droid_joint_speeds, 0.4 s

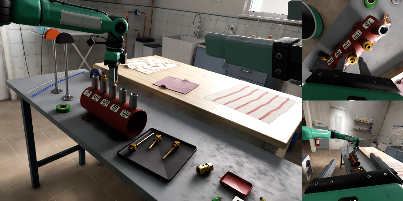R joints 37 25 -14 128 -88 65 -36, 480 -51 1282, 15 99 -7, 94 -12 33, 110. L joints 83 59 -89 63 89 -84 141, 660 579 992, -1 0 -100, 69 73 -1, 39. Torso joints 714. Camera 247 -172 1291, 58 71 -40, 80 -60 11

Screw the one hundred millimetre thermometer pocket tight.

[-0.01, 0.00, 0.00, 0.00, 0.00, 0.00, -0.01, 0.00, 0.00, 0.01, -0.01, 0.02, -0.01, 0.02, -0.20, 1.00, 0.003]
